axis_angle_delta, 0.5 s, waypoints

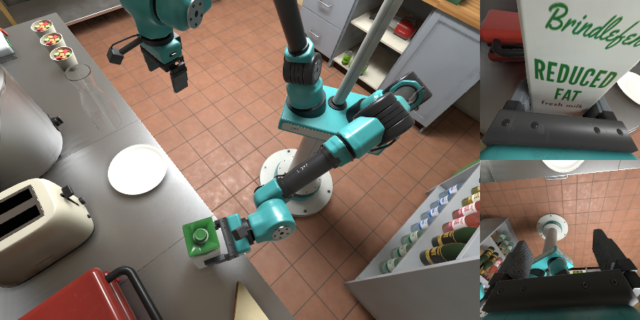R 479 -546 356, 0 0 -100, -47 -88 0, 94. L 808 -332 145, 57 -81 -16, -82 -58 1, 68. Camera 918 -245 808, -49 -10 -86, -29 96 5

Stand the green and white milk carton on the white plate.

right position: 0.0 0.0 0.0
left position: -6.7 -9.4 0.0; rotation: -0.06 0.02 -1.00 4.2; gripper: 6.1
